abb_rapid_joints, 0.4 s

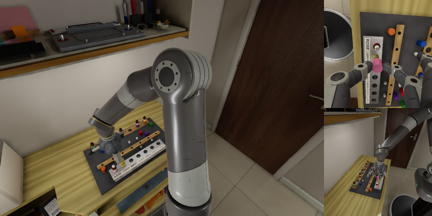R joints 36 24 53 125 -44 47 21, 497 74 158, 7 0 -100, 100 7 7, 18, tips 0 -23 176, 30 95 176, 0 18 178, -30 101 173. Torso joints 762. Base. Camera 11 110 841, 64 -42 -64, -56 -83 0
MoveAbsJ [36.5,23.9,52.9,124.5,-43.6,47.5,20.9], vmax, fine, tool0;
g_MoveTo 18.0;
Set_thumb [0.0,-23.1,175.6];
Set_index [30.3,94.9,176.4];
Set_middle [0.0,18.3,177.8];
Set_ring [-30.3,100.9,173.3];
Set_torso [762.3];
Set_base [0.0,0.0,0.0];

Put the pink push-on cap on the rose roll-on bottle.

MoveAbsJ [30.9,25.9,50.7,124.6,-45.6,45.5,26.9], vmax, fine, tool0;
g_MoveTo 3.4;
Set_thumb [0.0,-13.8,172.7];
Set_index [30.3,94.8,176.5];
Set_middle [0.0,4.2,172.7];
Set_ring [-30.3,94.9,176.3];
Set_base [0.1,0.0,0.0];
